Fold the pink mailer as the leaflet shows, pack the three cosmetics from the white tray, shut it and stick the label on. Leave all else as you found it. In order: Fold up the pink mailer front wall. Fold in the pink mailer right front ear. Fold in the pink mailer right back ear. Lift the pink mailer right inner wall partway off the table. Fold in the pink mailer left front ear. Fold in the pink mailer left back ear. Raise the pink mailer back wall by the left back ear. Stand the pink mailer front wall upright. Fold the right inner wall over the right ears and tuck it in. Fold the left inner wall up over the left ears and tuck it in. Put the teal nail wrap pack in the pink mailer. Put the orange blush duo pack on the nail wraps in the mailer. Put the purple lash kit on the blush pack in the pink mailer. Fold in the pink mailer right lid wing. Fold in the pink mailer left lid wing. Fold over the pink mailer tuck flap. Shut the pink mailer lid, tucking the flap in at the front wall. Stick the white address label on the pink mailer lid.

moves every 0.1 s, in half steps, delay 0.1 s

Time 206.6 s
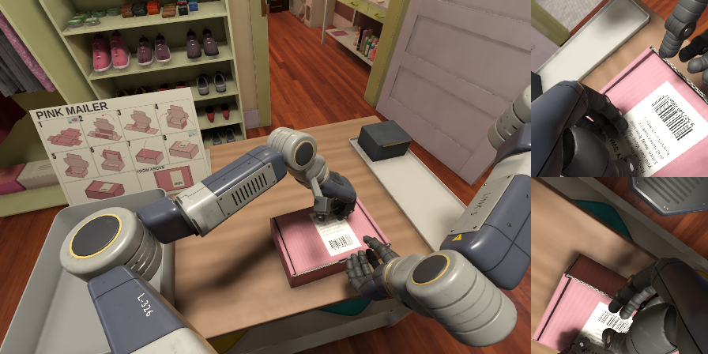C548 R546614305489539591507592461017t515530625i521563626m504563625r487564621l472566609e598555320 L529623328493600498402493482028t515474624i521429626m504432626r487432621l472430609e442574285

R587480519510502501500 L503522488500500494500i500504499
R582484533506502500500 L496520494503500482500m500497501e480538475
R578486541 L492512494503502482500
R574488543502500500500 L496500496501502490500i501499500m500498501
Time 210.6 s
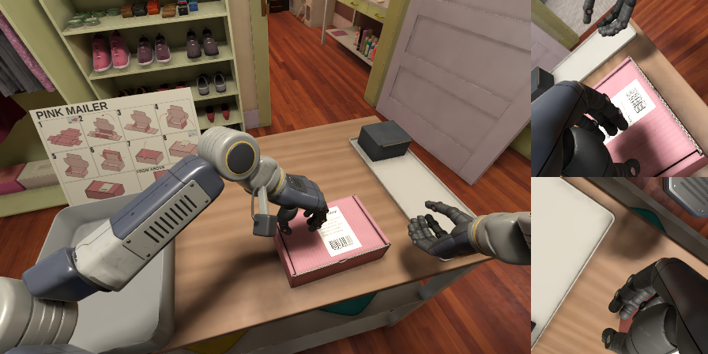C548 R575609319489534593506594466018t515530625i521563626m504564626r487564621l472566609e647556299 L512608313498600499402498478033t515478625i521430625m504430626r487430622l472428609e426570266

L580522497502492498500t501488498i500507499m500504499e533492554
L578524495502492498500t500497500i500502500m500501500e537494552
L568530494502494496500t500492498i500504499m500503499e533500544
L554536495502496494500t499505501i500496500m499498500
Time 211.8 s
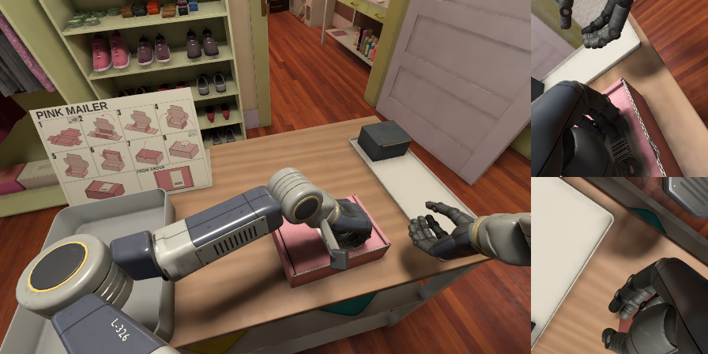C548 R575608319489534593506594467018t515530625i521563626m504564626r487564621l472566609e647556299 L533624312503600501404504471030t514476624i521430626m504430626r487430622l472428609e434575278

hold
hold
L500500498500500500500
Lt501499501
hold
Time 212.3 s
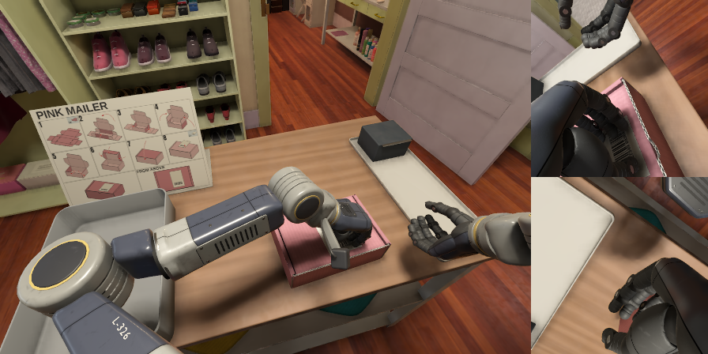C548 R575609319489534593506594466018t515530625i521563626m504564626r487564621l472566609e647557299 L533624312503600500404503471030t515476624i521430626m504430626r487430622l472428609e434575278

hold
Lt500499500
L500500498
hold
Lt501499499
hold
Rt500497500i500503500m500503500r500503500l500503500 L500500498500500502500t500502499i500498500m500498500r500498500l500498500
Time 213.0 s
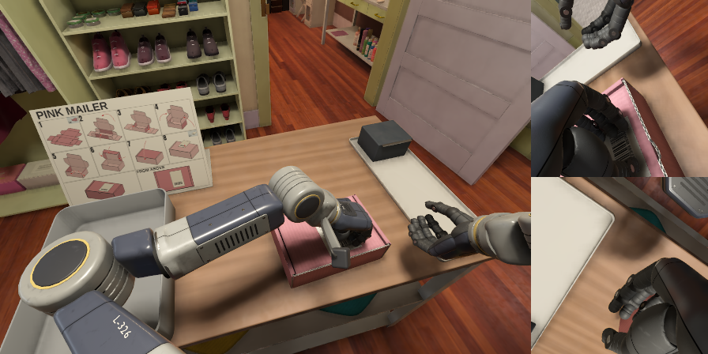C548 R575609319489534593506594467018t515530625i521563626m504564626r487564621l472566609e647556299 L533624312503600500404503471030t515476625i521430626m504430626r487430622l472428609e434575278

Rt500489500i500511500m500511500r500511500l500511500 L500504498497500510500t500512500i500490500m500489500r500490500l500490500
Rt500481500i500519500m500518500r500519500l500517500 L502508498495500520500t500520500i500482500m500481500r500482500l500481499
R500498498t500482500i500518500m500517500r500517500l500517500 L500494498t500518500i500482499
L498476498500500502500i500480500m500481500r500490500
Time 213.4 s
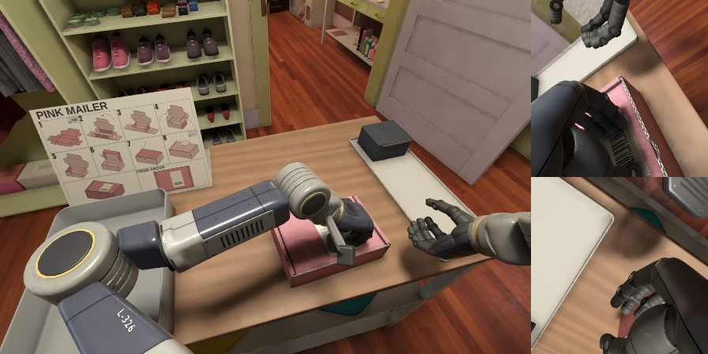C548 R575608319489534593506594467038t515521625i521573626m504574626r487574622l472576609e647556299 L533624312496600499404496471045t515485624i521426625m504425624r487421622l472418610e437572281

L482458495500500494500t500504500i500491499m500487499r500496500
L461448488502500492500i500499500m500497500e464488460
L439452480i500503500m500503500e453490443
L425460477e452498433
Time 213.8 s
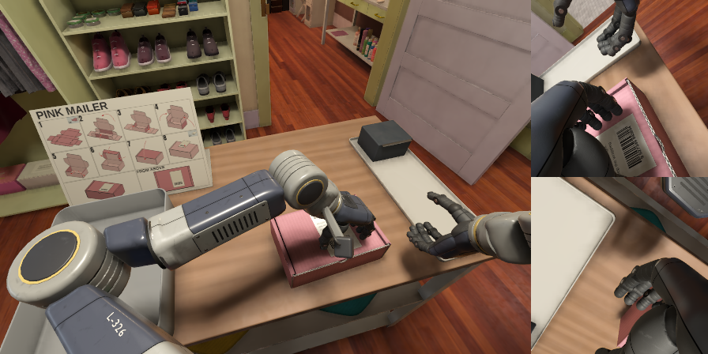C548 R575608320489534593506594466060t515509625i521584626m504584626r487584621l472587609e647557299 L528615311498600500404498471073t515496624i521409625m504406625r487411622l473409608e430569273

L419466477m500503500e454504427
L417470477e461504425
L421470479e466504428
L425470479e474506434
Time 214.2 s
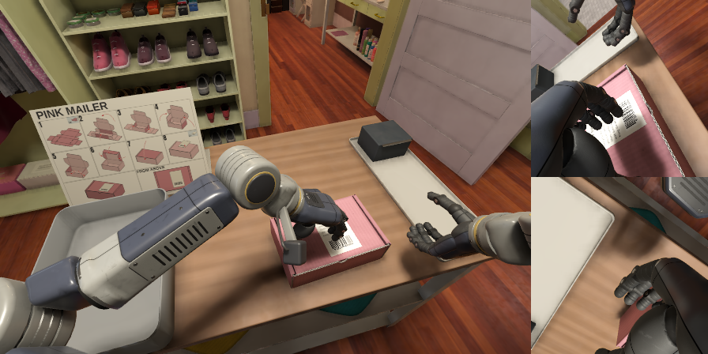C548 R575608319489534593506594466060t515509625i521584626m504584626r487584621l472587609e647556299 L512609307499600500404499471070t515496624i521411625m504410625r487411622l473409608e423570261

L439476482e483502447
L457482487
L476490493
hold
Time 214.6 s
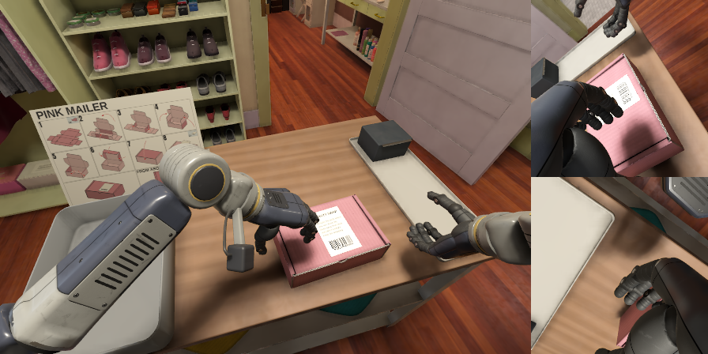C548 R575608319489534594506594467060t515509625i521584626m504584626r487584621l472587609e647556299 L499603303499600500404499471070t515496624i521411625m504410625r487411622l473409608e419571248

hold
hold
hold
hold
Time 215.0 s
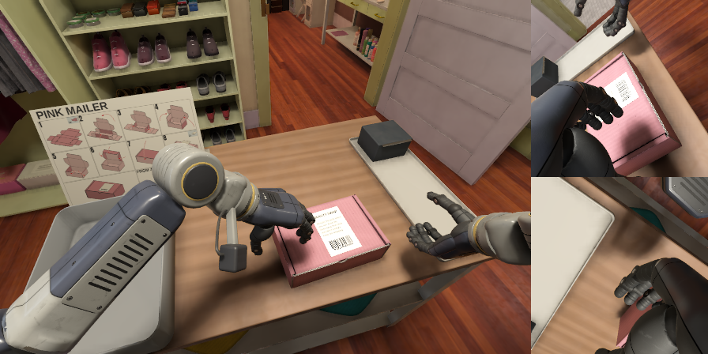C548 R575608319489534593506594466060t515509625i521584626m504584626r487584621l472587609e647556299 L498603303498600499404498471070t515496624i521411625m504410625r487411622l473409608e419571247

hold
hold
hold
hold
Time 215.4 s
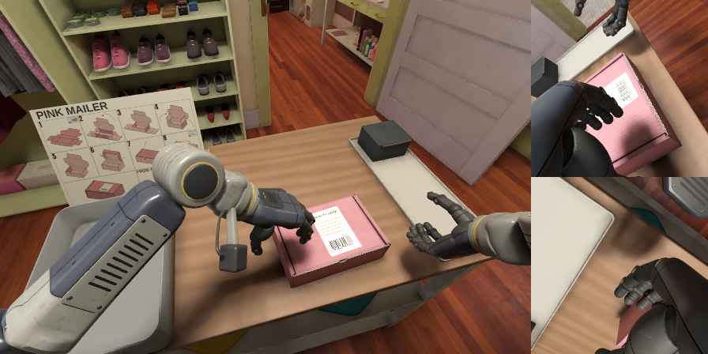C548 R575608319489534593506594467060t515509625i521584626m504584626r487584621l472587609e647556299 L498603303498600499404498471070t515496624i521411625m504410625r487411622l473409608e419571248

hold
hold
hold
hold
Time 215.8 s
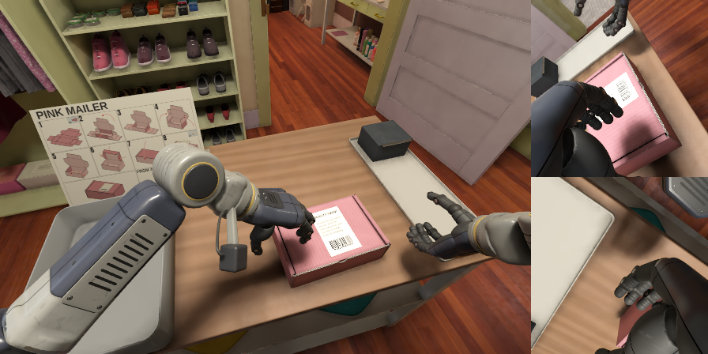C548 R575608319489534593506594467060t515509625i521584626m504584626r487584621l472587609e647556299 L498603303498600499404498471070t515496624i521411625m504410625r487411622l473409608e419571248

done
